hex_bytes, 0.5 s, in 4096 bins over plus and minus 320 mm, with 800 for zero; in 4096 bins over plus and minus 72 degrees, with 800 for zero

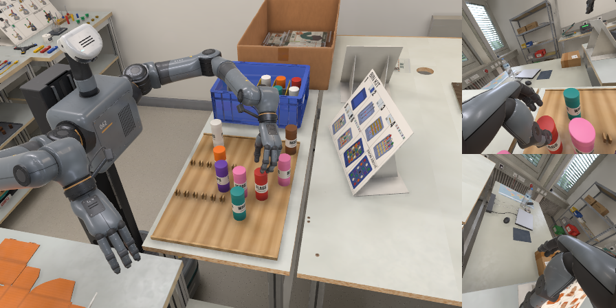R -304 667 531, 0 100 1, 63 1 -77, 96, tips 17 -13 122, 29 106 123, 6 107 125, -18 107 121. L 33 835 958, -27 94 -22, -35 11 93, 51, tips 17 -13 124, 27 -80 125, 6 -81 125, -13 -40 66. Camera 1895, -5 63 77, 100 8 0

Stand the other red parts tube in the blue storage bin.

8008008008008008000008008008008008008008008008008008008007B881A8C47FE80E7FD6EA80180B8008007F68008007F3800800800800
